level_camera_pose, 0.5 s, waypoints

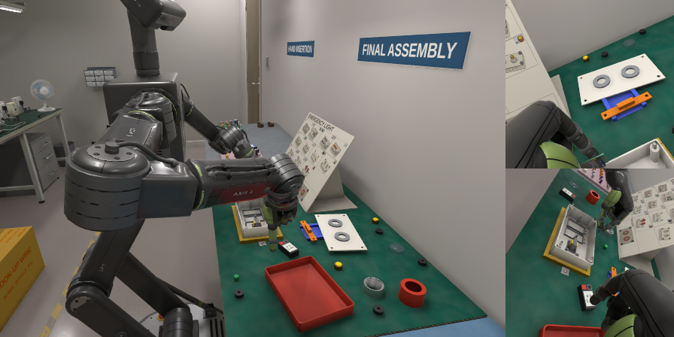R 44 414 622, 0 100 0, 9 0 100, 51, tips 15 2 124, 15 92 125, 6 43 74, -10 40 66, -21 39 60. L 42 457 917, 4 95 -30, -99 -1 -17, 0, tips 15 -42 124, 17 -54 125, 6 -44 67, -10 -42 59, -22 -40 53. Base. Camera 564, 0 37 93, 100 1 0
R511603405500600500509500600051t500500500i500500500m500500500r500500500l500500500 L510614479504595470401499483000t500500500i500500500m500500500r500500500l500500500 B500500500

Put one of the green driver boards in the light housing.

Rm500500499 L509620461504595470401499483000t501495499i500505498r500500501
